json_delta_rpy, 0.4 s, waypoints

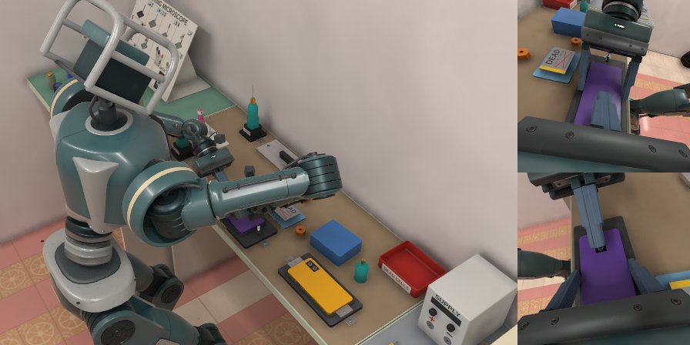R 347 -8 34, -1 72 -70, 100 2 0, 78. L 347 35 62, 1 -85 -53, -100 -1 0, 0. Base. Camera -321 -1067 1203, 44 63 -64, 82 -57 0

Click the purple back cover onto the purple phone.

{"right": {"position": {"x": 0.0, "y": 0.1, "z": -0.1}, "grip": 0.69}, "left": {"position": {"x": -0.3, "y": -8.4, "z": -35.3}}}
